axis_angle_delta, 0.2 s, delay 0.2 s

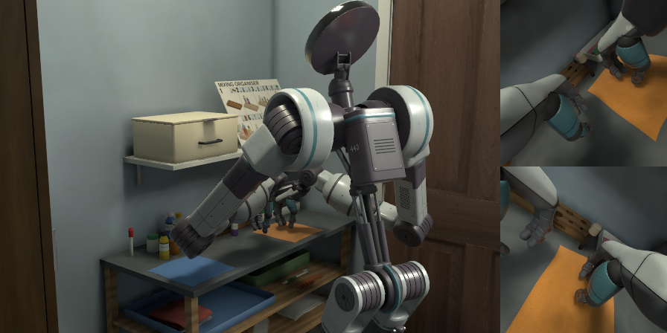R 641 -160 40, -1 -2 -100, 96 29 -2, 29, tips 22 33 154, 30 83 155, 6 82 154. L 585 -9 59, -1 0 -100, -100 -2 1, 29, tips 21 -34 153, 29 -82 154, 6 -83 154. Base. Camera -1296 1068 718, 86 -47 -19, -48 -88 0

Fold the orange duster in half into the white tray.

right position: 2.7 -6.3 -0.2; rotation: 0.02 -0.01 1.00 7.3; gripper: 2.9; thumb: 0.0 0.0 0.0; index: 0.0 0.0 0.0; middle: 0.0 0.0 0.0
left position: 2.4 -6.8 -1.6; rotation: 0.20 -0.63 0.75 1.0; gripper: 2.9; thumb: 0.0 0.0 0.0; index: 0.0 0.0 0.0; middle: 0.0 0.0 0.0
base: 0.0 0.0 0.0
